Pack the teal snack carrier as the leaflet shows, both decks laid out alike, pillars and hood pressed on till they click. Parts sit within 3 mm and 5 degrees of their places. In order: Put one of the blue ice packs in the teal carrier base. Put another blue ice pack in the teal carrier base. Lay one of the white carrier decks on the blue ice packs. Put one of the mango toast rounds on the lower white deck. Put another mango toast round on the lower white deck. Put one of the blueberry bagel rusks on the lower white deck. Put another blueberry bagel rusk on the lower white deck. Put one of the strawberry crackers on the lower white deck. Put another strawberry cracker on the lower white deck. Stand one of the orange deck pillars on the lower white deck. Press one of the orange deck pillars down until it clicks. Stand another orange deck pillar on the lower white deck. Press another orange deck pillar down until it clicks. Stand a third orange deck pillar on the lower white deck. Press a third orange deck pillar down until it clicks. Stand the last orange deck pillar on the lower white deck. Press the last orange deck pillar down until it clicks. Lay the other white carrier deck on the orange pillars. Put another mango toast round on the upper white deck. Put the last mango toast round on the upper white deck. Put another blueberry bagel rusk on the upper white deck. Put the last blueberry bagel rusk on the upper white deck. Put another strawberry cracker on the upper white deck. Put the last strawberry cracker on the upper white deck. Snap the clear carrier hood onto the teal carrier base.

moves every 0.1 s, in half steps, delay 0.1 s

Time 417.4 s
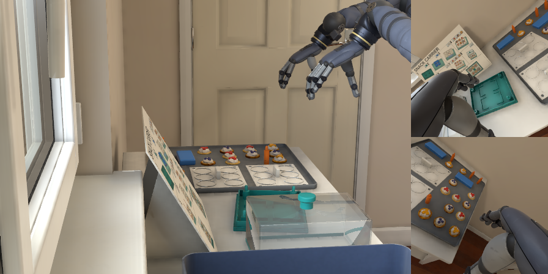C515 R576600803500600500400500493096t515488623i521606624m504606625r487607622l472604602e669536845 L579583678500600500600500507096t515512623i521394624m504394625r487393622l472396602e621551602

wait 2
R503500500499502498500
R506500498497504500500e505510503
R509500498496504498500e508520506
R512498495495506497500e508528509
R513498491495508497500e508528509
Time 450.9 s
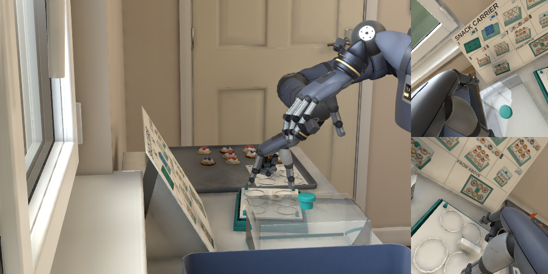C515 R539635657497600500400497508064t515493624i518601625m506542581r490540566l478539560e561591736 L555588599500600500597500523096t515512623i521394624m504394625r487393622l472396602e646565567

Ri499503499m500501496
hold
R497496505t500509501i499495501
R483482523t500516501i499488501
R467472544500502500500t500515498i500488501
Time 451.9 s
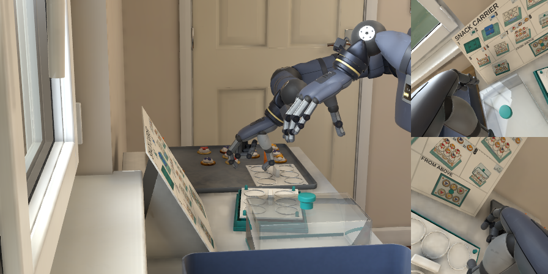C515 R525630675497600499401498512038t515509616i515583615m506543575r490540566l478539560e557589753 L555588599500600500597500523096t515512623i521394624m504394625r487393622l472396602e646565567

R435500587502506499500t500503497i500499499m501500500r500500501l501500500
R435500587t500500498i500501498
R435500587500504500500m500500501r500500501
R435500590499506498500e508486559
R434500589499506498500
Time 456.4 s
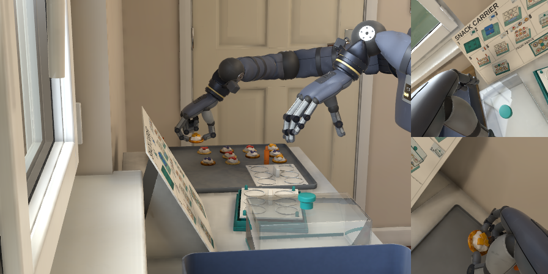C515 R495624711500600500404500473023t516520607i517572608m506544564r490541558l478541552e561582786 L555588599500600500597500523096t515512623i521394624m504394625r487393622l472396602e646565567

R558502411500466500500
R556502409500468500500
R556502409499468498500
R558502411499466498500e489502457
R556502412500466500500e489500454
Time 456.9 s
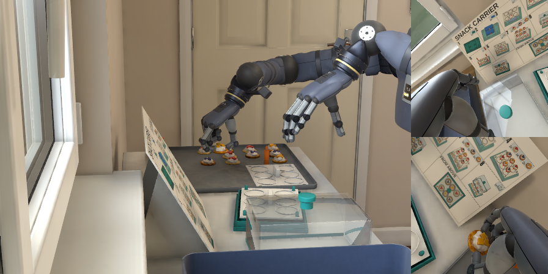C515 R509625688500600500415500447023t516520607i517572608m506544564r490541558l478541552e559584778 L555588599500600500597500523096t515512623i521394624m504394625r487393622l472396602e646565567

R556504412500468500500e491502450
R556512412499468498500e493508446
R553522415498468501500e495512446
R548544424498468501500
R540562439500468500500
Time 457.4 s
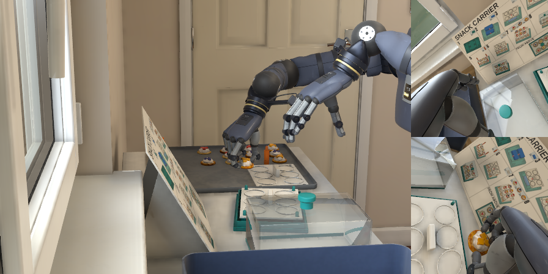C515 R524629665500600500436500423023t516520607i517572608m506544564r490541558l478541552e557585764 L555588598500600500597500523096t515512623i521394624m504394625r487393622l472396602e646565567

R522566465499474498500
R509554487499482498500
R502530499498490501500
hold
hold
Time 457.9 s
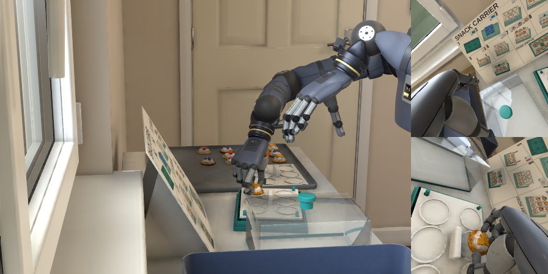C515 R529642658500600500451500413023t516520607i517572608m506544564r490541558l478541552e558593757 L555588599500600500597500523096t515512623i521394624m504394625r487393622l472396602e646565567

R500500500
R500504500
R502514499
R503522500
R503524500
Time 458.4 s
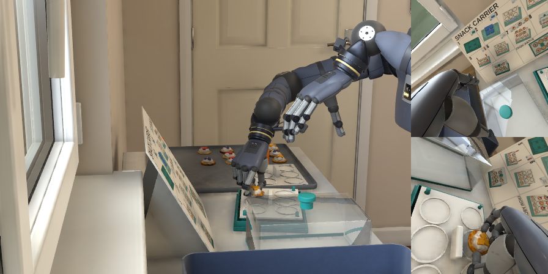C515 R529644658500600500451500413023t516520607i517572608m506544564r490541558l478541552e559594758 L555588599500600500597500523096t515512623i521394624m504394625r487393622l472396602e646565567

R500520500t500502499i500497499r500501500
R500512500t500501500i500499500r500501500
R500506500t500499500i500501500r500499500
Rt499497500i500502500r500499500
Rt499496500i500504500
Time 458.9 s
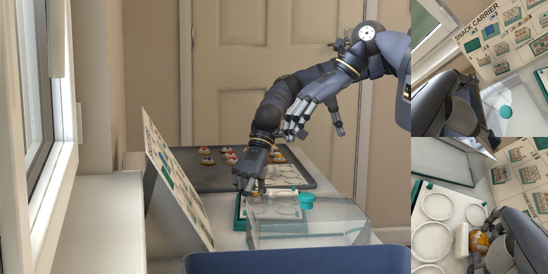C515 R529648658500600500451499413024t516519607i517573608m506544564r490541558l478541552e559596757 L555588599500600500597500523096t515512623i521394624m504394625r487393622l472396602e646565567

Rt499495501i499506500
Ri499506500m500499505r500500503l500499503
Rm500500506
Rt501498501i500501500m500500506r500499503l500499503
R500496503t499495505i499502505m500500505r500500502l500500503
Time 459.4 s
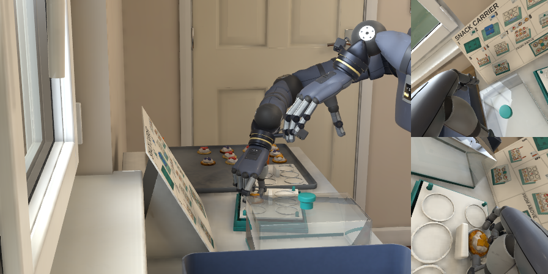C515 R529648657500600500451500413031t515515608i516580608m506544569r490541560l478540555e559596757 L555588598500600500597500523096t515512623i521394624m504394625r487393622l472396602e646565567

R500472503t499494505m500500504r500500502l500500502
R502450509t500495504m500500503r500500502
R510442539500502500500t501500500r500500502l501500502e493468543
R519450574r500500502
R524470598502504499500t500502499r500500502
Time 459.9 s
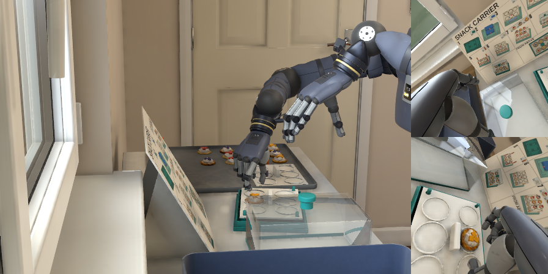C515 R530637664499600500450500413037t515511612i515581613m506544574r490541564l478540558e558591762 L555588598500600500597500523096t515512623i521394624m504394625r487393622l472396602e646565567

R526488607r500500502l500499501
R527498608499504498500
R529500607499504498500
R530502609e544484602
R529504610502502499500
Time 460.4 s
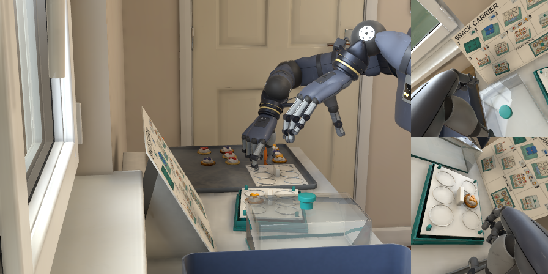C515 R538635692500600499447499415035t515512612i515581613m506544574r490540566l478539559e564590790 L555588599500600500597500523096t515512623i521394624m504394625r487393622l472396602e646565567

R526504610502504499500
R527502608502504499500
R530502609502504499500
R527502608
R527502608500502497500
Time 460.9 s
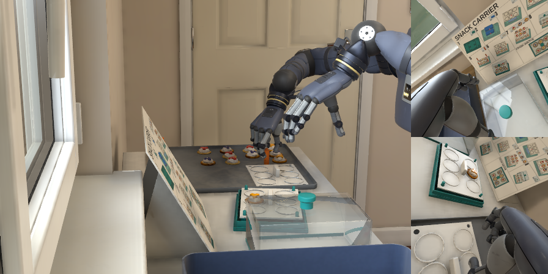C515 R545635722500600500444500417035t515512612i515581613m506544574r490541566l478539559e582584816 L555588599500600500597500523096t515512623i521394624m504394625r487393622l472396602e646565567

R527502608500504497500
R529504607500504500500
R528504606500504500500
R528508606
R525514603502502499500
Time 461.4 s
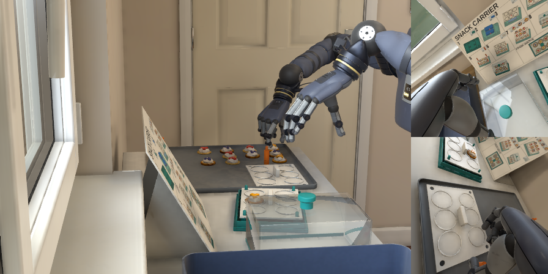C515 R553637755500600500441500419035t515512612i515581613m506544574r490541566l478539559e614571837 L555588599500600500597500523096t515512623i521394624m504394625r487393622l472396602e646565567

R518524579502504499500
R513528552
R505518524
R501506507
hold
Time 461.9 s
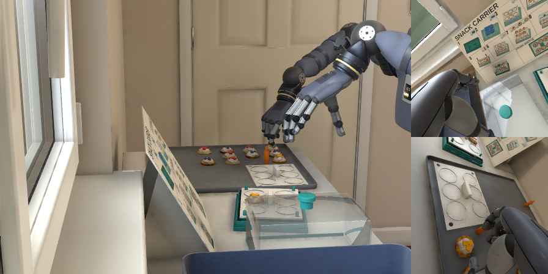C515 R556641768500600500440500420035t515512612i515581613m506544574r490541566l478539559e623566839 L555588599500600500597500523096t515512623i521394624m504394625r487393622l472396602e646565567

hold
R502514499
R503528497
R503534500
R500534500
R500534500
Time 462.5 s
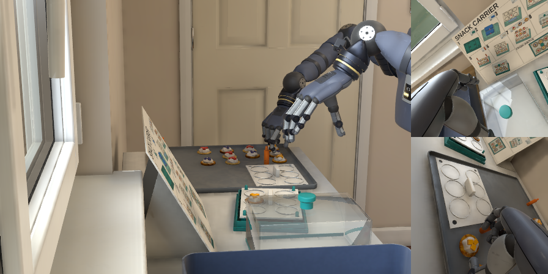C515 R556647768501600500440501420035t515512612i515581613m506544574r490541566l478539559e620567838 L555588599500600500597500523096t515512623i521394624m504394625r487393622l472396602e646565567

R500534500
R500528500
R502522499t501504495i501496495
R502516499t501505495
R501512502i501496496
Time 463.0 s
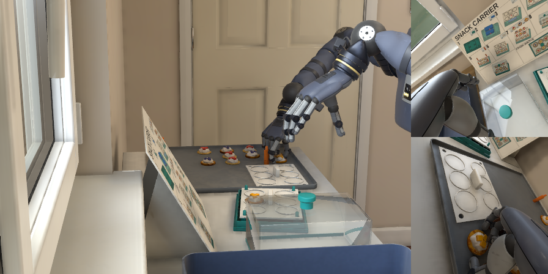C515 R556654767500600500440500420034t515513610i515580611m506544574r490541566l478539559e618569838 L555588599500600500597500523096t515512623i521394624m504394625r487393622l472396602e646565567

R500508503t501504499i501496499
R501506502500500500500t501505500i501495500
Ri501495500
Rt500501500i499500500
R501504502t500501499i500498499m500500501r500500499
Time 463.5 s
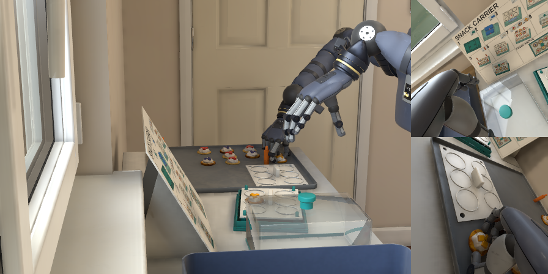C515 R556655767500600500440500420025t516519607i516574607m506544573r490541566l478539559e618570838 L555588598500600500597500523096t515512623i521394624m504394625r487393622l472396602e646565567

R501500502t500503499i501496499m500500497r500500497l501500497
R501490502
R500472500t500504499m500500497r500500497
R499452498500498500500i500496499m500500497r499500497l500500498
R500434487500490500500m500500497l500500498
R499426472500482500500m500500497r500500497l500501498
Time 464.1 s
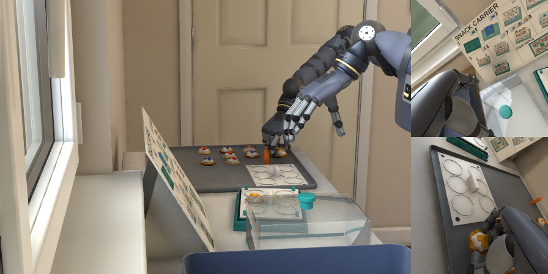C515 R556648767500600500441500419023t516520606i517573607m506544568r490540561l479539556e620568838 L555588599500600500597500523096t515512623i521394624m504394625r487393622l472396602e646565567

R496438443500478500500
R492456414500476500500m500501498r500501498l500501498
R490476400500474500500
R489490396500472500500e406542465
R491498394500474500500m500500499r500501499l500501499e401536453
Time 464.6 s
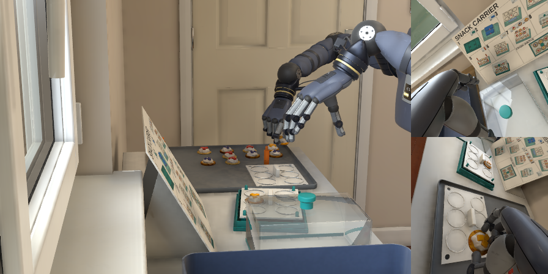C515 R555636744500600500463500407024t516520606i517573607m506545565r490541558l478541553e604575833 L555588599500600500597500523096t515512623i521394624m504394625r487393622l472396602e646565567

R491500394500474500500
R494502395499474498500
R492502393498474501500
R491502394498474501500
R491502394500474500500e421522412
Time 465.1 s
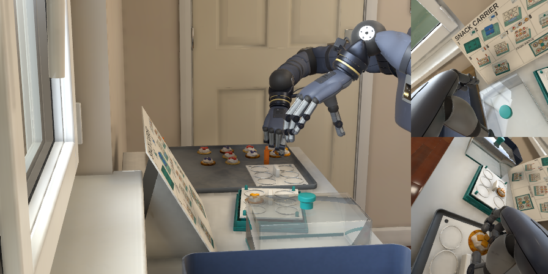C515 R552636715500600500488500401023t516520606i517573607m506545564r490542558l478541552e579585814 L555588599500600500597500523096t515512623i521394624m504394625r487393622l472396602e646565567

R492500396500474500500e429516408
R494500395498474501500e439514408
R494502395498474501500
R492502396498474501500
R491502394498474501500
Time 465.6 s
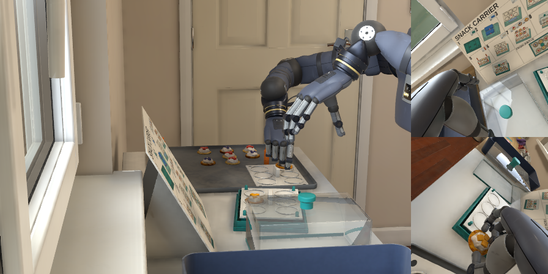C515 R551636689500600500511500401023t516520606i517573607m506545564r490542558l478541552e565588792 L555588599500600500597500523096t515512623i521394624m504394625r487393622l472396602e646565567

R491502394500474500500
R492506396500474500500
R493512400498476501500e487504390
R494522423498480501500
R495526451498484501500
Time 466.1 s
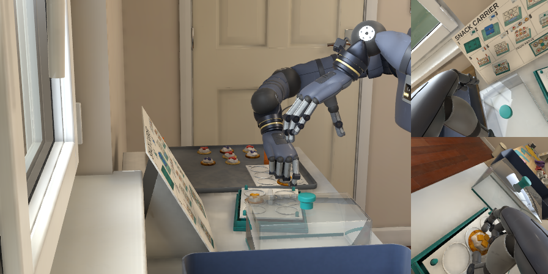C515 R549639660500600500534500406023t516520606i517573607m506545564r490542558l478541552e558591761 L555588598500600500597500523096t515512623i521394624m504394625r487393622l472396602e646565567

R499518477
hold
hold
hold
R500514503
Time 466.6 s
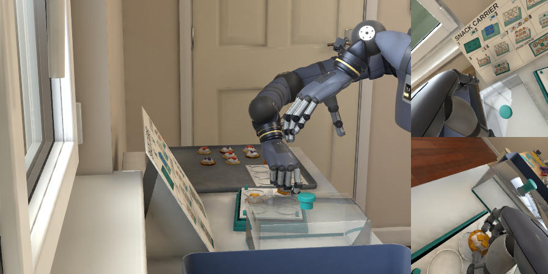C515 R549642656500600500539500408023t516520606i517573607m506545564r490542558l478541552e559593752 L555588599500600500597500523096t515512623i521394624m504394625r487393622l472396602e646565567

R500526506
R501528504
R501520502t500502499i500497499
R500512500t500501500i500499500
R500508500t500499500i500501500
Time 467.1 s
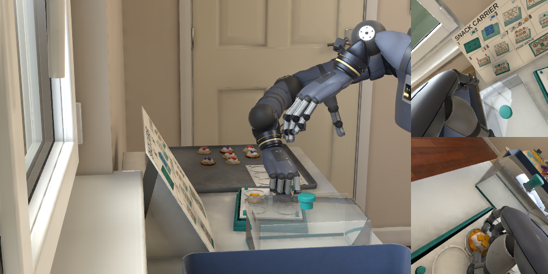C515 R549648657500600500539500408023t516520606i516573607m506545564r490542558l478541552e560596753 L555588599500600500597500523096t515512623i521394624m504394625r487393622l472396602e646565567

Rt499498500i500502500
R501500502t499496500i500504500
Rt499496501i499505501
R500500500
Rt500497501i499503501
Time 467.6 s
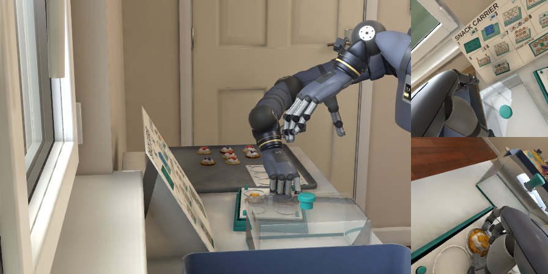C515 R549648657500600500539500408029t515517607i516577607m506545564r490542558l478541552e560596753 L555588599500600500597500523096t515512623i521394624m504394625r487393622l472396602e646565567

hold
R500498500t500494504i499505505m500500502r500499502l500499501
R500478500t499494505i499503504m500499505l500500503
R497454505500502500500m500499507r500497504l501498505
R486444530500516500500t500500501m500500506r500499505l500499503e490466540
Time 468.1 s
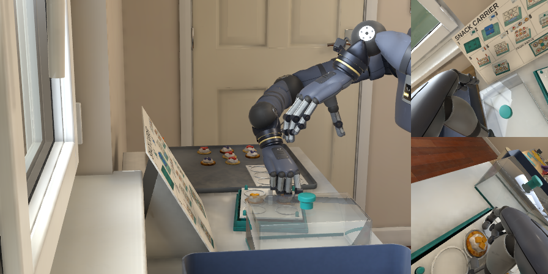C515 R548643657500600500538500408038t515510612i515582612m506544569r490540560l478541555e559594753 L555588598500600500597500523096t515512623i521394624m504394625r487393622l472396602e646565567

R473450560500528500500m500500504e492464573
R463468582500534500500t500502499m500500503r500501503l500500502
R459486593500536500500r500500502
R458496595500536500500r500500502
R458500595500534500500l501500501
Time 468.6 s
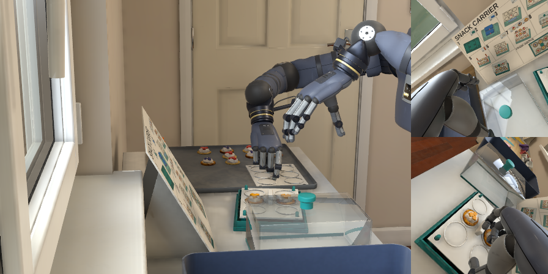C515 R540635676499600500512500401036t515512611i515582612m506544574r490540565l478540558e559589772 L555588599500600500597500523096t515512623i521394624m504394625r487393622l472396602e647565567

R459502593500534500500
R458502595502536499500e528486579
R458502595502536499500
R458500595500534500500
R458502595500534500500
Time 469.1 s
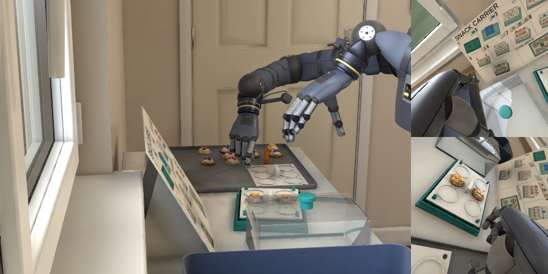C515 R528636702500600500478500402035t515512611i515582612m506544574r490540566l479540559e566586794 L555588599500600500597500523096t515512623i521394624m504394625r487393622l472396602e647565567

R458502595500536500500
R458502595500536500500
R458502595500534500500l500499501e532482546
R458502595500534500500e530482540
R458502595501536502500
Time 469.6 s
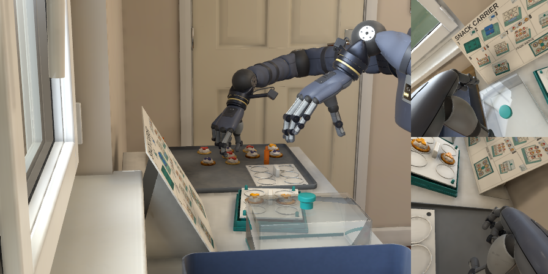C515 R514636730500600499444500417035t515512611i515582612m506544574r490540566l479539560e577583812 L555588599500600500597500523096t515512623i521394624m504394625r487393622l472396602e646565567

R458502595503536500500
R458504595502536499500
R458508595500536500500
R459516591500534500500
R469524569501528502500
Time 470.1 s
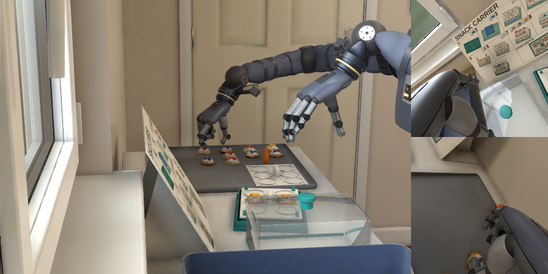C515 R502638756501600500420500441035t515512611i515582612m506544574r490540566l479539560e584582819 L555588599500600500597500523096t515512623i521394624m504394625r487393622l472396602e646565567

R481530543501520502500
R490520519500512500500
R498508504500504500500
hold
hold
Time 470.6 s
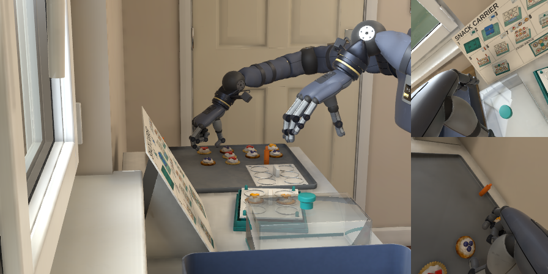C515 R500643762500600500414500449035t515512611i515582612m506544574r490540566l479539560e585583820 L555588599500600500597500523096t515512623i521394624m504394625r487393622l472396602e646565567

R502524499
R502546499
R502548499e498512494
R500538500e495504494
R500528500e495506494
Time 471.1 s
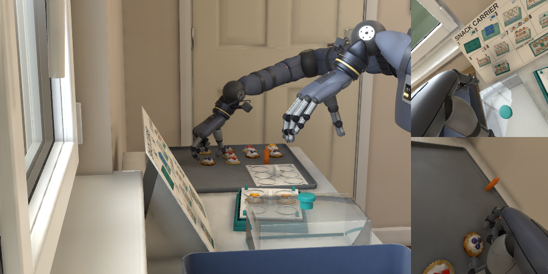C515 R500651761500600500414500449035t515512611i515582612m506544574r490540566l479539560e584585819 L555588599500600500597500523096t515512623i521394624m504394625r487393622l472396602e646565567

R500522500t501504495i501495495
R500516500t501505495
R500512500i501495497
Rt501504499i501496499
Rt501505500i500495500
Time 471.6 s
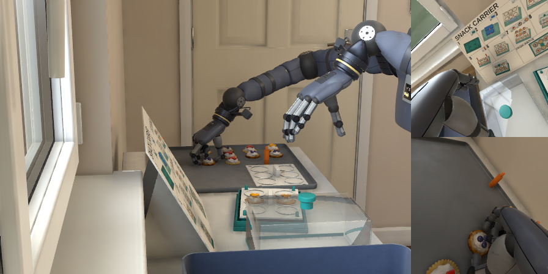C515 R500655761500600500414500449027t516517606i516576608m506543573r490540566l479539560e584587818 L555588599500600500597500523096t515512623i521394624m504394625r487393622l472396602e646565567

Ri501495500
Rt500499500i500498500
Rt500502499m500500501r500500499l500500499
R501500502t500504499i500497499m500500498r500500497l501500497
R503492500m500500497
R500472500i500496499r500500497l501500497
R499448498i501495499m500500497r500500497l500500497
